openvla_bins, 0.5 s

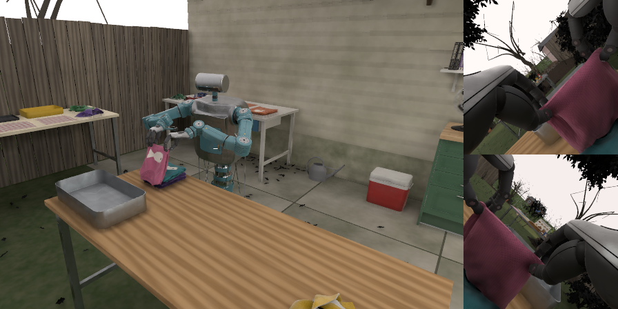R -470 -55 1756, -20 96 -21, -26 -26 -93, 4, tips 16 39 123, 22 58 125, 5 59 125. L -359 -26 1681, -47 88 -3, 65 37 66, 3, tips 16 -40 122, 21 -58 124, 4 -58 124. Base. Camera 1576, 2 -94 -34

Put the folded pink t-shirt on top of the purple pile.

148 137 160 128 128 128 0 128 128 128 128 128 128 128 128 128 148 137 160 128 128 128 0 128 128 128 128 128 128 128 128 128 128 128 128
